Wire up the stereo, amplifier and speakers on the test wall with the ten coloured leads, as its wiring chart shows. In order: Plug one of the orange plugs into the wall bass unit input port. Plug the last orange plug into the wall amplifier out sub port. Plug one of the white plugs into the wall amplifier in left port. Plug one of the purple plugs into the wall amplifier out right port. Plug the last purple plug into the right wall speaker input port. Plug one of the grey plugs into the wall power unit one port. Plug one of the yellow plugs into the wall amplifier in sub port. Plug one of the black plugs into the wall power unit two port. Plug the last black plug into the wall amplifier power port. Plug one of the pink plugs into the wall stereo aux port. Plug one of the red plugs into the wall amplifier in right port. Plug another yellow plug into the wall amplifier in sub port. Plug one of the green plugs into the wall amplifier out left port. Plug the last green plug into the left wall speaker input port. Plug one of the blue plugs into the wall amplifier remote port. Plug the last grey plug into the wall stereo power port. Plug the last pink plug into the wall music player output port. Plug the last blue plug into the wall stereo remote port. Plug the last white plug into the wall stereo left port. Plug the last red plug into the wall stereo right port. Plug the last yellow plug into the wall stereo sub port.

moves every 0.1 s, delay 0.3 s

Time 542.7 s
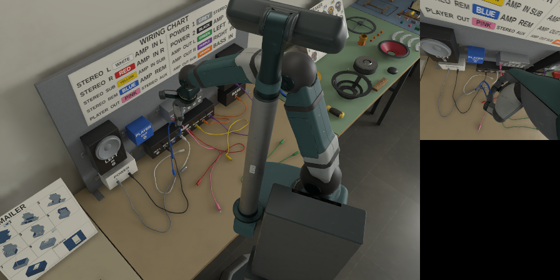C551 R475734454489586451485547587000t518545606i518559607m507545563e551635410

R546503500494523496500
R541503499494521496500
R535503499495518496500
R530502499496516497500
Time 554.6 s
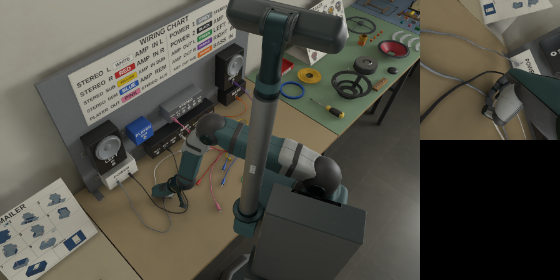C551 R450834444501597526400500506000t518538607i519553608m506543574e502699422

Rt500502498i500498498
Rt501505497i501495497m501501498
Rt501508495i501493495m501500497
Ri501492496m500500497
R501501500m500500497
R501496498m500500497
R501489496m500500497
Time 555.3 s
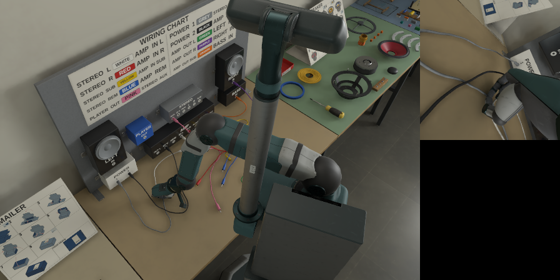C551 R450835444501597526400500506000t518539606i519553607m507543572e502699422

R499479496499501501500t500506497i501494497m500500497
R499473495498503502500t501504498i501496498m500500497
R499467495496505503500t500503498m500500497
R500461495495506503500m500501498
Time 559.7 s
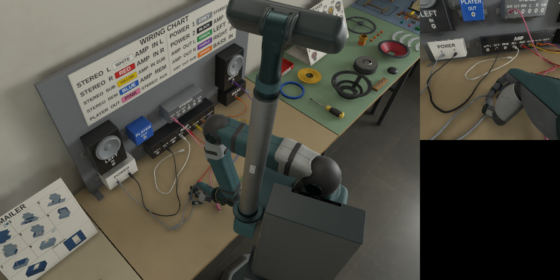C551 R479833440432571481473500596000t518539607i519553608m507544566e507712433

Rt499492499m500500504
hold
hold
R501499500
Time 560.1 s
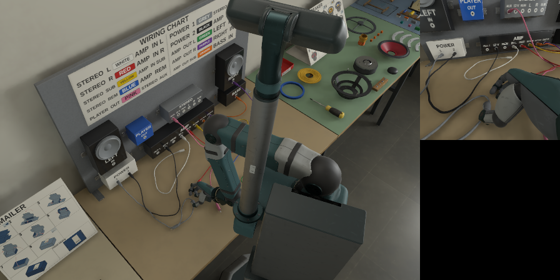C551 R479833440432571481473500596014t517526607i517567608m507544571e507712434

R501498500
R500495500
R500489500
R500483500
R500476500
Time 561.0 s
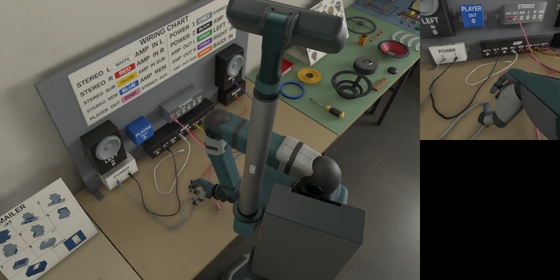C551 R479826440432571481473500596016t517525606i517568608m507544574e508705434

hold
R498499498503497499500t500501500i500499499
R496497496507493496500t500503500i500497499m500500499
R494496494510490494500t500501500i500499500m500500501
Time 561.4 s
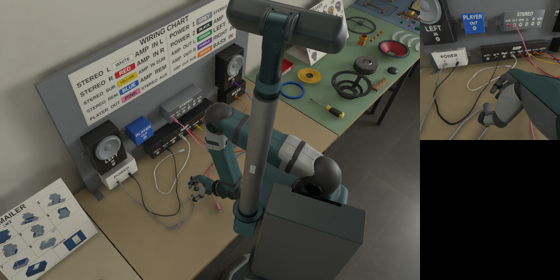C551 R479821440432571481473500596016t517525606i517568608m507544574e508699433

R493496492512488493500t500502500i500497500m500500499
R491495491515485492500t500499500i500500501m500500501
R491494490517483491500t500503499i500497499m500500499
R490494489517482491500t501500500i500499500m500500501
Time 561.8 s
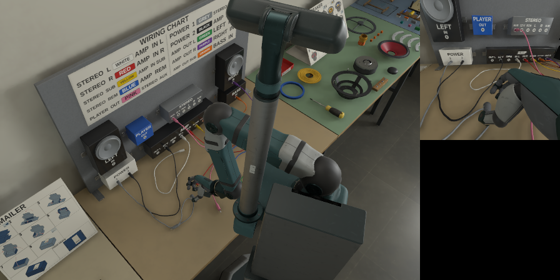C551 R478820439438576482464493593013t517527606i517567607m507544574e508697432

R490494488518482491500t501503500i501497499m500500499
R490494488519481491500t500500501i500499500m500500501
R490495487519481491500t500503499i500497499m500500499
R490495487518481492500t500500501i500501501m500500501
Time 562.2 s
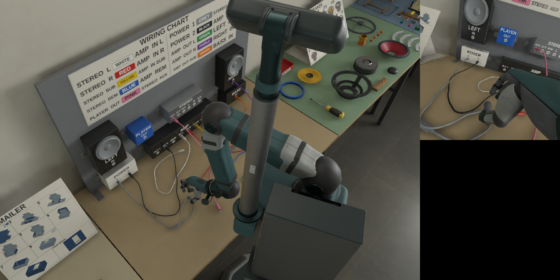C551 R474818435453587489441478578011t517528605i518565607m507544573e506693427

R490494487518481492500i500502501
R490495488519481493500t500499501
R490495487519481493500
R491496487519481493500
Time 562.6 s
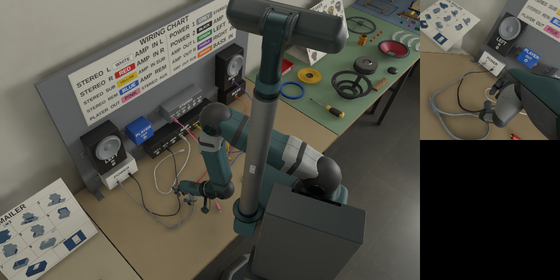C551 R471816430466594503419469549008t517530606i518563607m507543573e505688421

R491496487519481494500
R491495487519481494500
R492496488519481494500
R492496487520481495500
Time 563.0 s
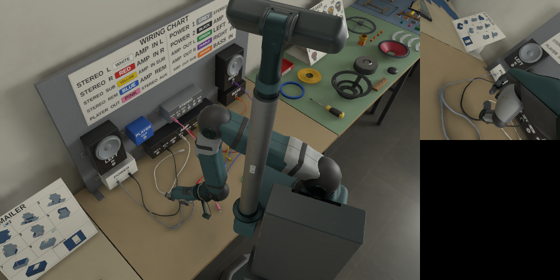C551 R467814426473594523406470514010t517529607i518565608m507543574e504685415

R492496488519482495500
R492497488518483495500
R493498489517484496500
R494501489516485497500
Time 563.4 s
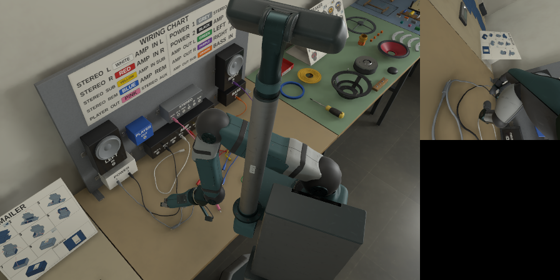C551 R463812422472586542405479479010t517529607i518565608m507543574e503682410

R493505489513487498500
R492514489508491499500
R492522490504494499500
R493523491
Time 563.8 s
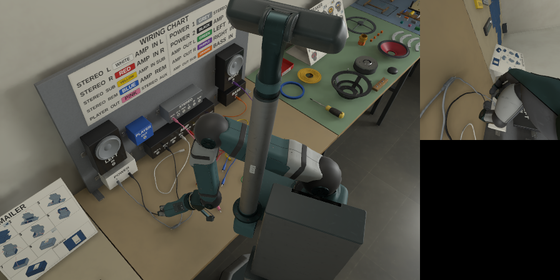C551 R459811418465575556412495452010t517529607i518565608m507543574e502682405

R495519492500498500500
R497513494
R498509496
R499505497
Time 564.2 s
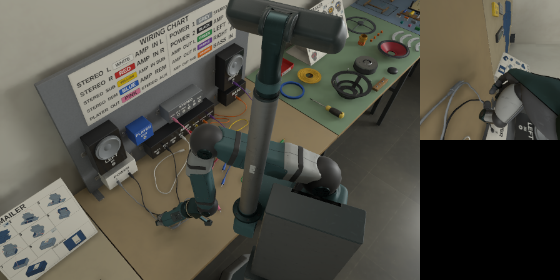C551 R456819414460571558418500443010t517529607i518565608m507543574e499690402

R499502498
R499500499500500500500
hold
hold
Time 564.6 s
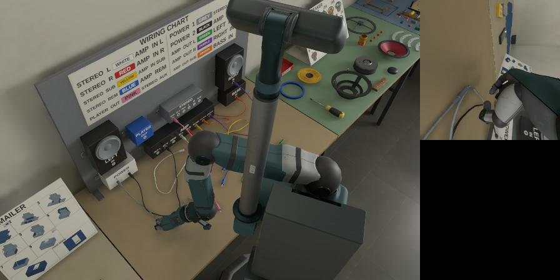C551 R455823412459571558418500442010t517529607i518565608m507543574e498695401

R498509498
R496518497500499500500
R497519497
R498517498
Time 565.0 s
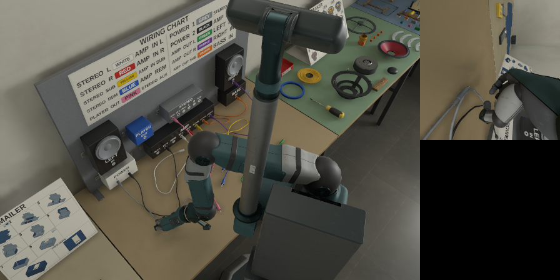C551 R454824412459571558419500442010t517529607i518565608m507543574e497695401

R499514499
R500510499
R501505499
hold
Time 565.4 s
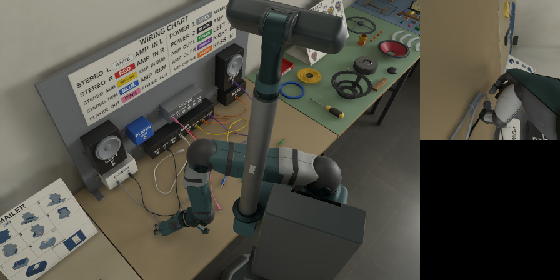C551 R453832411459571557419500441010t517529607i518565608m507543574e496703400

Rt500505500i500495500
Rt501505500
hold
Ri501495500
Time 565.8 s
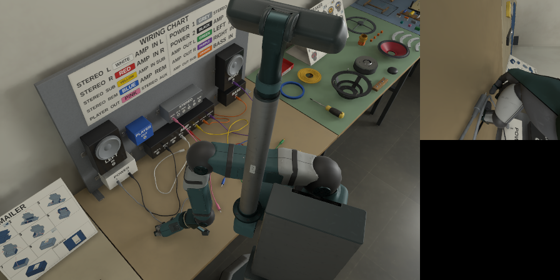C551 R453834411458571557419500441010t517529606i518565608m507543574e496705400

Ri501495500
Rt500501500
Rt500502500i500495500
Rt500503500i500495500
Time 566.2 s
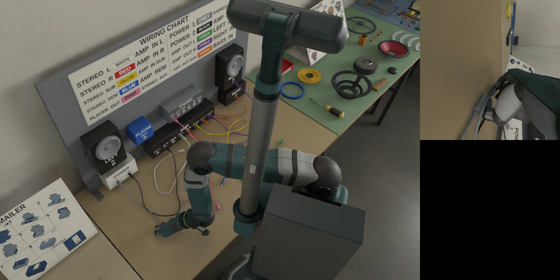C551 R453833411458571557419500441003t517534606i518560608m507543574e496705400

Rt500503500
Rt500503500i500495500
Rt500503500
Rt500504500i500495500
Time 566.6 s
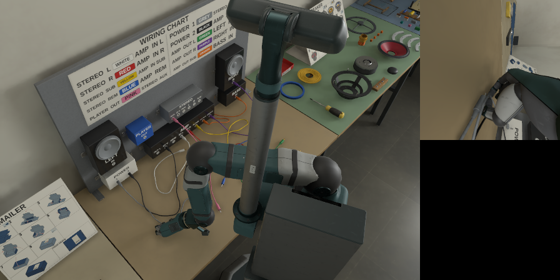C551 R453833410458571557419500441000t517536606i519555608m507543574e496705400

Rt500504500i501495499
Rt500501499i500499499
Rt501504498i501496498m500500499
Rt501506496i501494496m500500497
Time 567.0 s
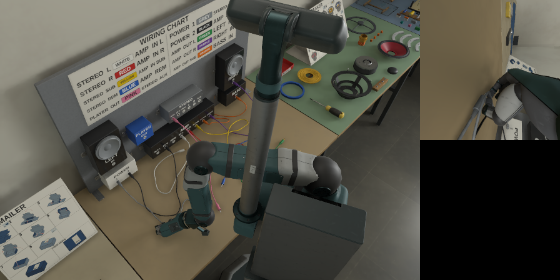C551 R453833410458571557419500441000t517538607i519553608m507543574e496705400

R500501501t501508496i501492496
R498497501m500500497
R494491501m500500497
R485489501t501506497i501495497m500500497
R477490501t501503498i501497498m500500497
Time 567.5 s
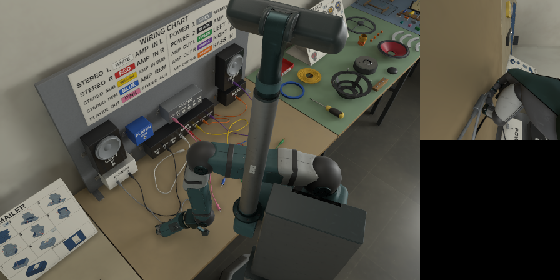C551 R453833411458571557419500441000t517539606i519552607m507544572e496705400

R472493501i500498499m500500497
R469496501500500500500t500503499m500500497
R468498500
R470501500i500497499
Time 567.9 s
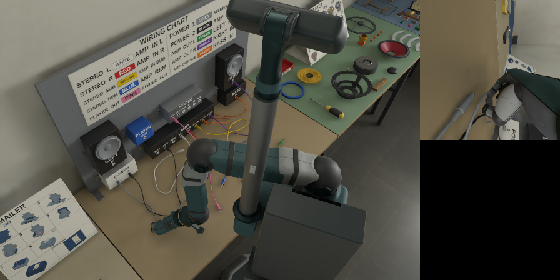C551 R447830411458571557419500441000t518539606i519551607m507544568e496701400

R475506500500500500500t501504498i501496498m500501499
R479509500t501505498m500501498
R485508499t501506497i501495497
R489505499
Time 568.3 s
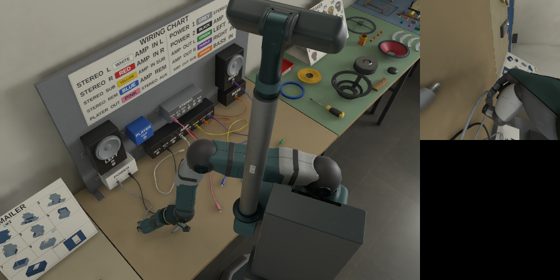C551 R433829412458571557419500441000t517539606i519552608m507544566e496703399

R494503499t500501498i500500498m499500502
R499501499500500500500t500493500i499510500m499500504
Rt500487502i498516501m500497507
Rt500488501i498515501m500499507
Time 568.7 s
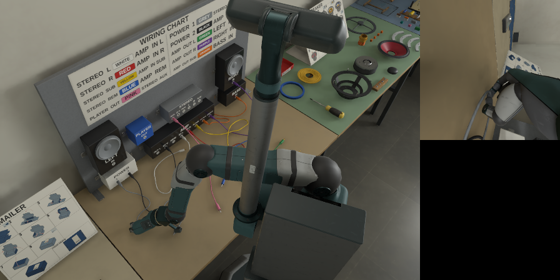C551 R426832412458571556420500441000t518539606i519551607m507545564e496708399

Rt500492500m500500505
Rm500501504
hold
hold
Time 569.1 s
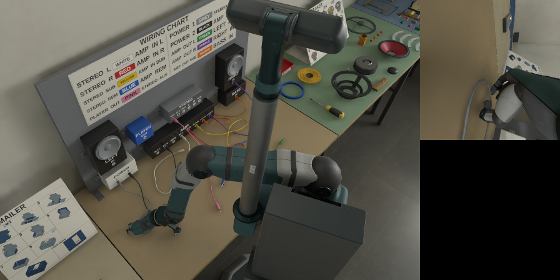C551 R425833412458571556420500441010t518529607i518565608m506543571e495708399

R500498500t499500500
R500495500
R500489500
R500483500
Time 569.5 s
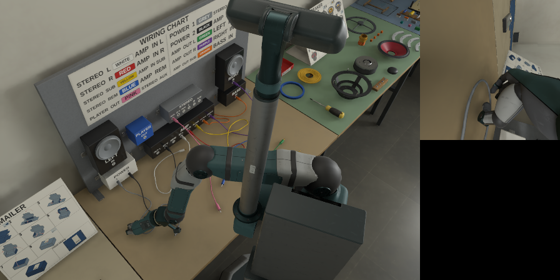C551 R425833412458571556420500440016t518526606i517569608m506544574e495708399

R500476500
R500472500
R500481500
R500493500
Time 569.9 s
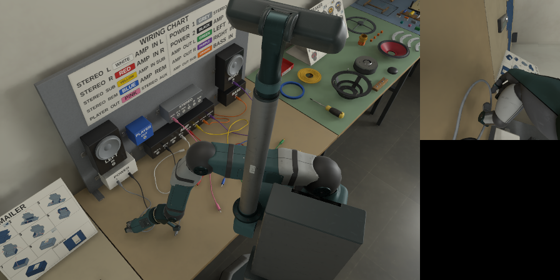C551 R425827412458571556420500440015t517526606i517569608m506544574e496704399

hold
hold
hold
R501503500t499494501i499506500
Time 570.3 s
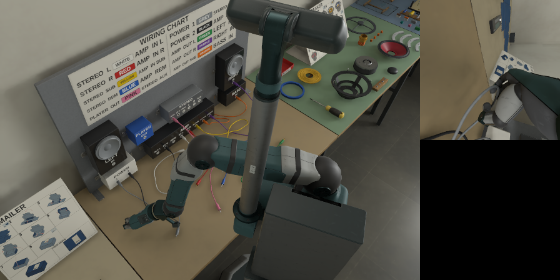C551 R425820412458571556420500440015t517526606i517569608m506544574e497696399

R500507500t498487507i498516510
R500508500t499483514i498520517
R500507500t500480516
R500504500t502487510
Rt500494504i500503502
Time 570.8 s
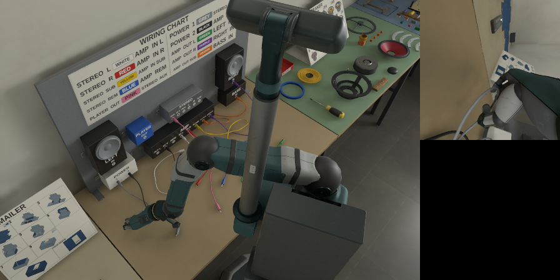C551 R425822412458571556420500440024t516520609i516575611m506544574e497698399

Rt500498501
Rt498499500
hold
hold
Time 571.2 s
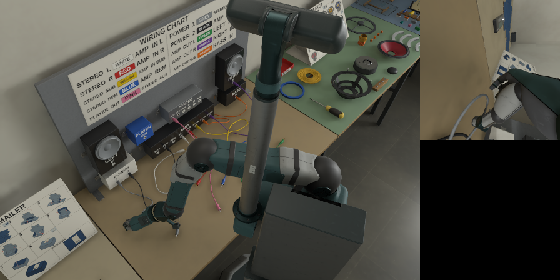C551 R425824412458571556420500441051t517502624i515591625m506544574e496700399

hold
hold
R501489499t501504498i501494496
R502476498t502511491i501489488
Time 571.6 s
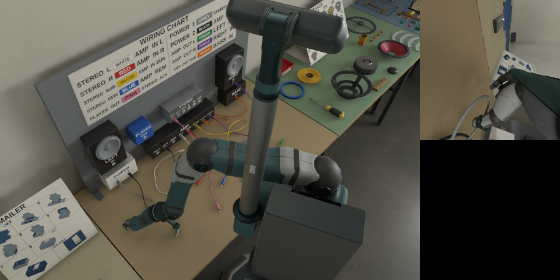C551 R425824412458571556420500440052t515501624i515593626m506544574e496700399

R503467498t500514483i501487482
R504463501t500510485i501490486
R506467516496506498500t500510490i501491493
R509476534491513496500t500510497i501490499
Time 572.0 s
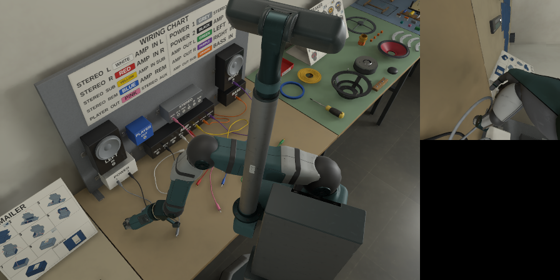C551 R425819412458571556420500440043t516506622i515585621m506544574e497695398

R511488549488518496500t501512499i501490500
R512497557487521496500t500501500i500499500m500500499
R512501560487522495500t500498500i500497500m499500500
R513501562487522496500t500499500i500499500
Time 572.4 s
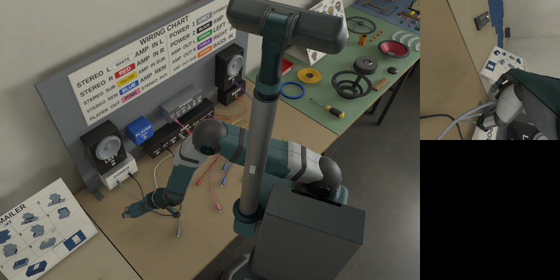C551 R428805418465576555415498448022t517521607i517572607m506544575e502681402

R514502562487523497500t500499499i501495499m500500499
R514502560487522497500t500502500i500498500m501500500
R513502557488521497500t500505500
R512504551490519498500m500500501
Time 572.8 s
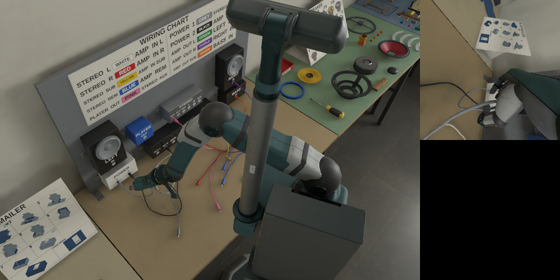C551 R434805443487588546402496479017t517523607i517567608m506543574e506679415

R511512541493515499500t500500499i500499500
R509521532495511500500t501501499i501496499m500500499
R506526522498506500500t500499500i500499500m500501500
R504526514500503500500t500503500i500497499m500500499
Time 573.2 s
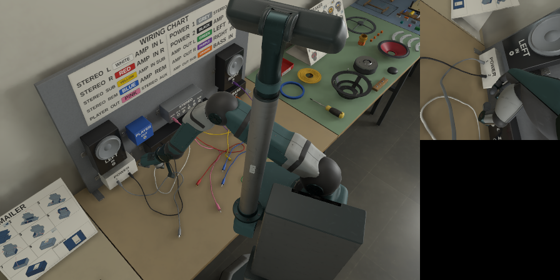C551 R440807466503595531401499511012t517527607i517565608m507543574e510682427

R503523509t500501500i499502500m500500501
R503519507t500501500i500502500
R502513505
R501508503500501501500
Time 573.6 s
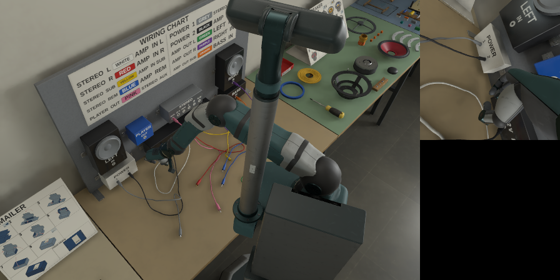C551 R443818476506597525403501523011t517528606i518563607m506544574e510692434

R501504501
R501502501500500500500
hold
R500500500
